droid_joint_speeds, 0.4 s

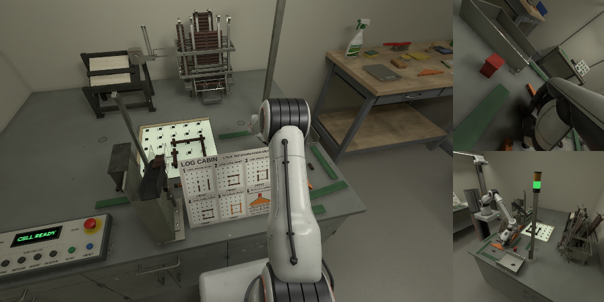R joints 12 55 83 -66 66 88, 633 -266 802, -21 0 -98, -1 -100 0, 2, tips 25 49 154, 26 82 156, 9 61 95, -14 57 85, -30 58 77. Torso joints 575. Base. Head -12 47. Camera 21 139 1642, 67 -14 -73, -21 -98 0

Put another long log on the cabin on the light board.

[-0.07, -0.15, 0.00, 0.04, 0.05, -0.24, 1.00, 0.000, -0.002, 0.000, 0.000, 0.002, 0.000, 0.000, 0.003, -0.002, -0.002, 0.005, -0.004, 0.000, 0.000, 0.000, 0.000, 0.000, 0.000, 0.000, 0.00, 0.00]
